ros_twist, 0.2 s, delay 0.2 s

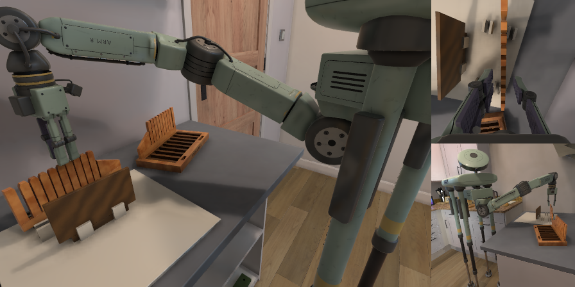R 545 529 153, 0 0 -100, 85 52 0, 34. Base. Camera -27 477 379, 77 -48 -42, -54 -84 -2

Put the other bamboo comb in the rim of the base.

twist: {linear: {x: -0.001, y: 0.001, z: -0.093}, angular: {x: 0.00, y: 0.00, z: 0.00}}
gripper: {position: 0.034}
cmd_vel: {linear: {x: 0.000, y: 0.000}, angular: {z: 0.00}}
